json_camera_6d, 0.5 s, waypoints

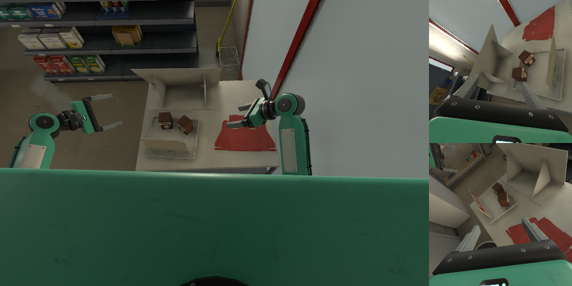R 83 -102 698, -71 6 71, 49 -69 54, 96. L -394 -129 703, 63 -37 68, 13 91 39, 96. Base. Head 1 64. Camera 874, 0 -43 -90
{"right": {"position": [0.083, -0.102, 0.698], "rotation": [-0.516, -0.724, -0.458, 0.486, -0.688, 0.540], "gripper": 0.096}, "left": {"position": [-0.394, -0.129, 0.703], "rotation": [0.765, 0.157, -0.625, 0.127, 0.914, 0.385], "gripper": 0.096}, "base": [0.000, 0.000, 0.000], "head": [0.026, 1.123]}

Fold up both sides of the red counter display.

{"right": {"position": [0.077, -0.107, 0.707], "rotation": [-0.500, -0.737, -0.454, 0.518, -0.675, 0.525], "gripper": 0.092}, "left": {"position": [-0.384, -0.117, 0.704], "rotation": [0.730, 0.499, -0.467, -0.145, 0.780, 0.608], "gripper": 0.092}, "base": [0.000, 0.000, 0.000], "head": [0.026, 1.123]}
